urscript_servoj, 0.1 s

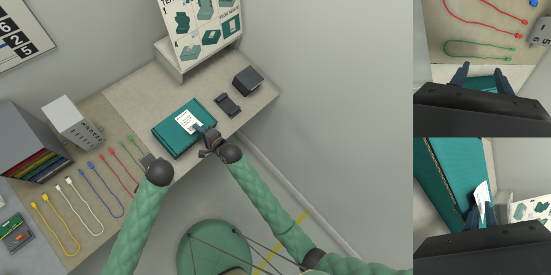R joints -8 3 -14 107 9 -34 82, 697 -80 102, 86 29 -42, 40 14 91, 14. L joints 8 26 -37 116 5 -93 -31, 614 158 112, 39 13 -91, 87 28 41, 56. Torso joints 945. Base. Camera 411 127 956, 25 -25 -93, -40 -91 14
servoj([-0.1410, 0.0562, -0.2397, 1.8707, 0.1565, -0.5867, 1.4247]) # right
rq_move(222) # right
servoj([0.1341, 0.4576, -0.6378, 2.0318, 0.0879, -1.6233, -0.5406]) # left
rq_move(125) # left
set_torso([0.945])
set_base([0.000, 0.000, 0.0000])

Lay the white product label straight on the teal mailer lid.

set_base([0.000, 0.000, 0.0001])
